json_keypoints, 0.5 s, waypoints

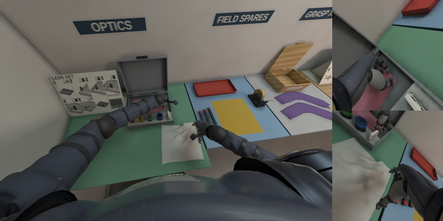R 349 -242 847, -7 0 -100, 100 4 -7, 72, tips 15 -12 123, 15 106 124, 6 44 74, -10 41 66, -22 39 60. L 611 -76 821, 1 0 -100, -94 33 -1, 8, tips 16 -29 123, 17 -60 122, 7 -44 71, -10 -40 63, -21 -39 57. Base. Head -9 57. Camera 118 -11 1509, 54 -9 -84, -16 -99 0
{"right": {"points": [357.5, -241.6, 966.5, 303.5, -243.6, 849.9, 395.4, -239.7, 843.7], "thumb": [15.4, -12.4, 123.0], "index": [15.4, 105.8, 123.7], "middle": [6.4, 43.5, 74.4], "ring": [-10.1, 40.7, 65.6], "little": [-21.7, 39.3, 59.5]}, "left": {"points": [609.5, -75.8, 941.0, 597.9, -71.4, 820.8, 624.3, -80.6, 821.2], "thumb": [15.6, -29.0, 122.6], "index": [16.9, -60.2, 122.0], "middle": [6.7, -43.6, 70.9], "ring": [-9.7, -40.3, 62.7], "little": [-20.8, -39.1, 56.8]}, "base": [0.0, 0.0, 0.000], "head": [-0.157, 0.993]}

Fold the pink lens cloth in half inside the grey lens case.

{"right": {"points": [358.2, -241.7, 966.3, 304.2, -243.7, 849.7, 395.7, -239.8, 843.4], "thumb": [15.2, -12.8, 122.7], "index": [15.6, 105.3, 123.8], "middle": [5.7, 43.6, 74.3], "ring": [-10.1, 40.7, 65.7], "little": [-21.5, 39.3, 59.6]}, "left": {"points": [610.2, -75.4, 938.9, 600.4, -72.1, 818.7, 624.3, -80.3, 819.2], "thumb": [16.0, -31.4, 123.5], "index": [16.2, -58.9, 123.5], "middle": [6.7, -43.6, 65.8], "ring": [-9.7, -40.4, 57.7], "little": [-20.8, -39.5, 53.9]}}
